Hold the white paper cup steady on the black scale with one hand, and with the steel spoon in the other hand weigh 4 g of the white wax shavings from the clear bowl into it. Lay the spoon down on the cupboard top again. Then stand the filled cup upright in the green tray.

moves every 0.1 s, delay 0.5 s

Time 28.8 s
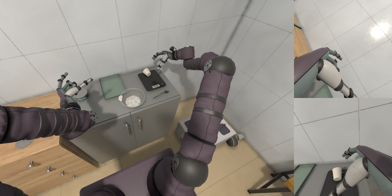C550 R516639447427567488483498598114t515475637i524609641m506610640r491532570l478532562e565571340 L415599362525484596597502475082t515525637i515391641m506465580r491468570l478469563e421537254

hold
hold
R499498499
hold
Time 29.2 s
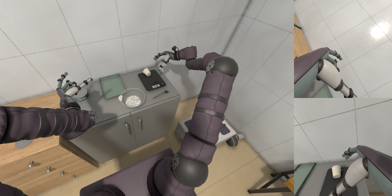C550 R517638446427567488483500599114t515475637i524609641m506610640r491532570l478532562e566571340 L415599362525484596597502475082t515525637i515391641m506465580r491468570l478469563e421537254

hold
R499498498
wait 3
R499500499t500506502i500493500m500492500 L504501500499501501500
R499503499t500511502i500488500m500488500 L510504502497502503500t500495502i500506500
R499507499i500489500m500488500 L520509505493503505500t500489502i500512500
R500510499t500514500i500489499m500488500 L529513508489505508500t500489502i500512500
R500513498t500513500i500489500m500488500 L538517510486506510500t500487500i500512500
R500516498t500513500i500488500m500488500 L544520512483507512500t500488500i500512500
R499517498t500504500i500497500m500498500 L548522514482508513500t500489499i500512497
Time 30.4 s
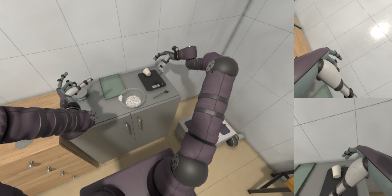C550 R517638446427567488483500599112t515479638i524605641m506605640r491532570l478532562e566571340 L416599362525485596597502475082t515525637i515391641m506465580r491468570l478469563e421537254

R499517499t500507501i499496500m500497500r500500497l500501498 L549522515482508514500t500490493i500512490
R499517499t500501500i500499500m500499500r500499500l500500501 L550523515482508514500t500488485i500514483
R499517499t500505500i500496500m500496500r500500499l500500499 L550522515481508514500t500490484i500511486
R499517498500499499500t500497500i501500500m500500501r500500502l500500501 L551522515481509513500t500490489i500511492
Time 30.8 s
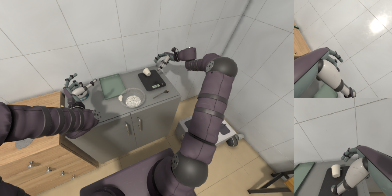C550 R517642446427567488483500599078t515496639i524590640m506589640r491532570l478532562e566572341 L425604365531498595595507469058t515509640i515407641m506465580r491468570l478469563e424536255

R499515499t500502500i500497500m500498500r500501500 L551522515481509513500t500488495i501510498
R500511499t500498500i500499500m500499500r500500501l500500501 L550522515481509513500t500490499i500505500
R500508499500500500500 L551523516481508514500t500497500i501504501
L551523516481508514500t500500501i500502500
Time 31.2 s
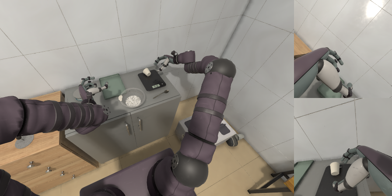C550 R517647446427567488483500599068t515502640i524585641m506585640r491532569l478532562e567575342 L440613370537521591591513460033t515493629i515426626m506465580r491468570l478469563e428536258

L552523516482508514500t500501500
L551523516482509513500t500498500e532507523
L552523516481509513500t500499499i500502500e533509525
L552523517481509513500t500497499i500504499m500500498r500500498l500499498
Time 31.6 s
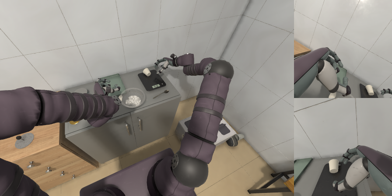C550 R517652446427567487482500598066t515502640i524583641m506583641r491532570l478532562e567577343 L456621375540544581585516449015t515480622i515435622m506465580r491468570l478469563e434536263

L552523517481509514500t500499500i500499500m500500501r501500500l500499500
L552525517482509513500i500498500m500500501r500500501
L551527516482509513500r500500501l500501501
L548531515481509513500
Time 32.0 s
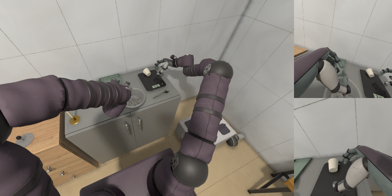C550 R517653446427567487482500598067t515501640i524583641m506583641r491532570l478532562e567577344 L472630380538564567578517439014t515480622i516437622m506465580r491468570l478469563e443538270

L545535514481509513500
L541539514481509513500
L539542513482509513500
L536542512483508513500
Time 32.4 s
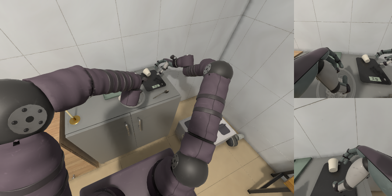C550 R517653446427567487483500598067t515501640i524583641m506583641r491532570l478532562e567578344 L487639385533581549570514430013t515479622i516437622m506465580r491468570l478468562e451544279

L533539510484508511500
L526531507487506509500
L518522505491504506500
L510513502
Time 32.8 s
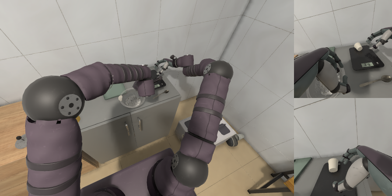C550 R517653445427567487483500598067t515501640i524583641m506583641r491532570l478532562e567577343 L501650389524593529562508422013t515479622i516437622m506465580r491468570l478469562e456555293

L505506500498501501500
hold
L500499499500501500500
hold
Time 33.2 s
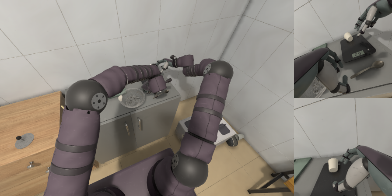C550 R517653445427567487483500598067t515501640i524583641m506583641r491532570l478532562e566577343 L510662392514598511555501416013t515479622i516437622m506465580r491468570l478469562e462567302

hold
hold
hold
hold
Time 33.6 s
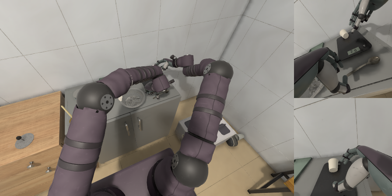C550 R517653445427567487482500598067t515501640i524583641m506583641r491532570l478532562e566577343 L512665392512599508554500416013t515479622i516437622m506465580r491468570l478469562e463570304

L499498499
hold
L499497499
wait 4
L499502499
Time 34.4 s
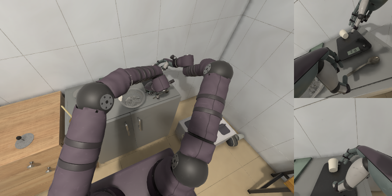C550 R517653445427567487482500598067t515501640i524583641m506583641r491532570l478532562e566577343 L512665392512599508553500415013t515479622i516437622m506465580r491468570l478469562e463569304

L499507499
L499514499
L499521499
L499524500500499501500
L499525500
L500520500
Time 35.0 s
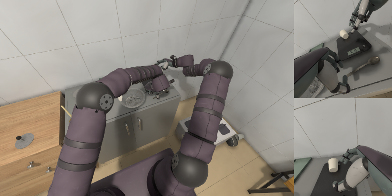C550 R517653445427567487482500598067t515501640i524583641m506583641r491532570l478532562e566577343 L512665392512599508553500415013t515479622i516437622m506465580r491468570l478469562e463570304

L500516499500500500500
L499510499
L499506499
L499503499
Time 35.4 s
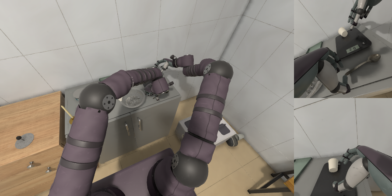C550 R517653445427567487482500598067t515501640i524583641m506583641r491532570l478532562e566577343 L511671393512599508554500416013t515479622i516437622m506465580r491468570l478469562e464573306

hold
hold
hold
Lt501495501i500505501
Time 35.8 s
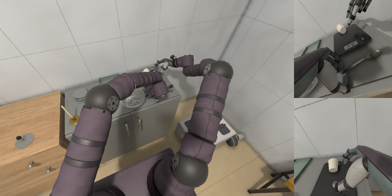C550 R517653445427567487482500598067t515501640i524583641m506583641r491532570l478532562e566577343 L511676393512599508554500416013t515479622i516437622m506465580r491468570l478469562e465575307

Li500505500
Li500505500
L499502498i501505500
hold
Lt500499500i500505500
Lt500498500i500505500
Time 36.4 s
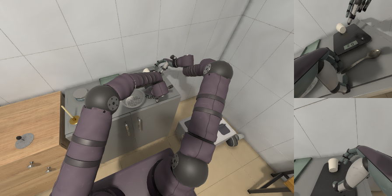C550 R517653446427567487482500598067t515501640i524583641m506583641r491532570l478532562e566578344 L512676393512599508554500416010t516477621i516439623m506465580r491468570l478469562e465575307

Lt500497500i500505500
Lt501496500i501505500
Lt501496501i501505501
hold
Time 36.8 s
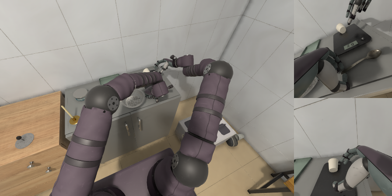C550 R517653445427567487482500598067t515501640i524583641m506583641r491532570l478532562e566578343 L512676393512599508554500416004t516474621i517444623m507465580r491468570l478469562e465575307

Lt499500500i500501499
Lt500497498i500503497m500500497r500499497l500499498
Lm500500496r500500496l500500497
Li500504498m500500496r500500496l500499497
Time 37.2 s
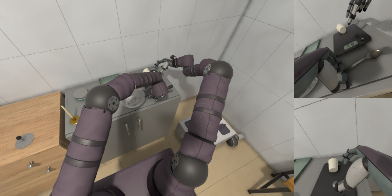C550 R517653445427567487482500598067t515501640i524583641m506583641r491532570l478532562e566577343 L511676393512599508554500416000t516471621i517449622m507465580r491468570l478469562e465575307

Lm500500496r500500496l500499497
hold
Lt500498500m500500496r500499497l500499497
hold
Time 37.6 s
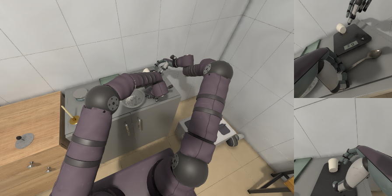C550 R517653446427567487482500598067t515501640i524583641m506583641r491532570l478532562e566578343 L511676393512599508554500416000t516470621i517450622m507465578r491467569l478468561e465575307

Lm500499497r500499498l500499497
hold
Lm500499498r500499498
hold
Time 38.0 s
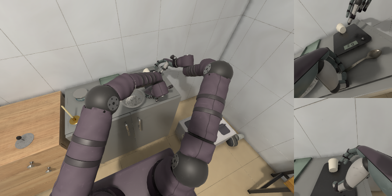C550 R517653445427567487482500598067t515501640i524583641m506583641r491532570l478532562e566577343 L511676393512599508554500416000t517469620i517449622m507465573r491467564l478467558e465575307

hold
hold
L499501498
L499500498
L499496498
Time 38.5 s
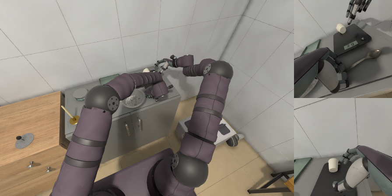C550 R517653445427567487482500598067t515501640i524583641m506583641r491532570l478532562e566578343 L511676393512599508554500416000t516469621i517449622m507464569r491465560l478466554e465575307

L499492498
L499485498
L500479499e499491495
L500478499
L500481499
L499487499
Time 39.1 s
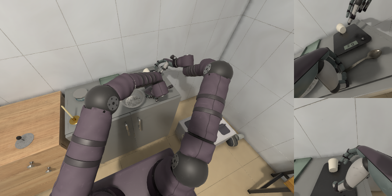C550 R517653445427567487482500598067t515501640i524583641m506583641r491532570l478532562e566577343 L511676393512599507554500416000t516469621i517450622m507464569r491465560l478466554e465575307

hold
hold
hold
hold
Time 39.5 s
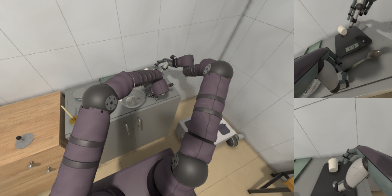C550 R517653445427567487482500598067t515501640i524583641m506583641r491532570l478532562e566577343 L511670393512599508554500416000t516469621i517450622m507464569r491465560l478466554e464572305

Rt500499500i500501500m500501500 L500491499
L499482499499500501500
L495468498499501502500
L489459496498502504500
